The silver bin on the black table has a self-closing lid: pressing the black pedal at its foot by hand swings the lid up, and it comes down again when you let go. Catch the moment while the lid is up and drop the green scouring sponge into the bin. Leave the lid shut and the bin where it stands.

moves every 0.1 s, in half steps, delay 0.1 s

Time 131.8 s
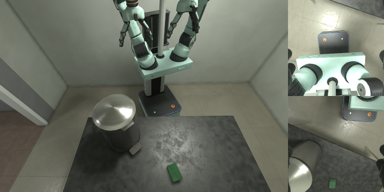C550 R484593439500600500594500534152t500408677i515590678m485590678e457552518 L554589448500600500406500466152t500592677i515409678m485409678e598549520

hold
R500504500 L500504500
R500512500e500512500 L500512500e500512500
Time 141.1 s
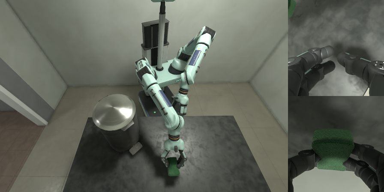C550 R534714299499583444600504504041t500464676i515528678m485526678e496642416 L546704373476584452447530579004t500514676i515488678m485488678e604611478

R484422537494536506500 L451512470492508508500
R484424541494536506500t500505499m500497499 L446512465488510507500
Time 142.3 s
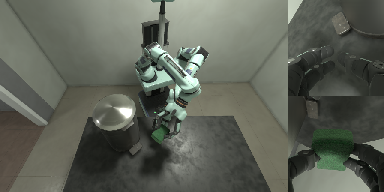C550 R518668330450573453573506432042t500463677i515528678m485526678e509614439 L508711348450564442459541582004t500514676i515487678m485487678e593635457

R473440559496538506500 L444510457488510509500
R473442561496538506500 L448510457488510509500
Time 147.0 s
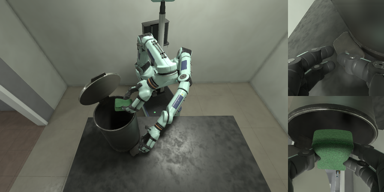C550 R467640355425565486518500402042t500463677i515528678m485526678e497604450 L485733328434548442464549580004t500514676i515487678m485487678e575686444

R464536490
R478528493
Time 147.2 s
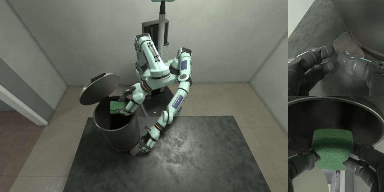C550 R461644354425565486518500402042t500463677i515528678m485526678e494603450 L485733328434548441464549580004t500514676i515487678m485487678e575686444

R490516495
hold
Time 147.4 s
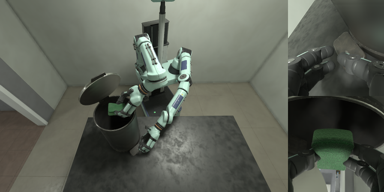C550 R458647353425564486518500402042t500463677i515528678m485526678e492603450 L485733328434548441464549580004t500514676i515487678m485487678e575686444

hold
R500502498
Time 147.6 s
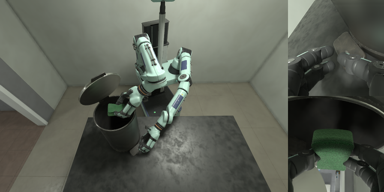C550 R458648353425564486519500402042t500463677i515528678m485526678e492603450 L485733328434548441464549580004t500514676i515487678m485487678e575686444

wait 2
R498502496
R498504496
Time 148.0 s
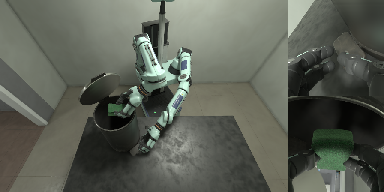C550 R458648353425564486519500402042t500463677i515528678m485526678e492603450 L485733328434548441464549580004t500514676i515487678m485487678e575686444

Lt500514504
hold
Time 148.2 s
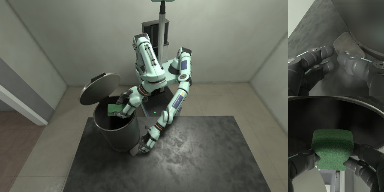C550 R458648353425564486519500402042t500463677i515528678m485526678e492603450 L485733328434548441464549580004t500514676i515487678m485487678e575686444

hold
R500508498t500503500i500499500m500499500 L498524504t500513504
R500514498t500494500i500510501m500511501
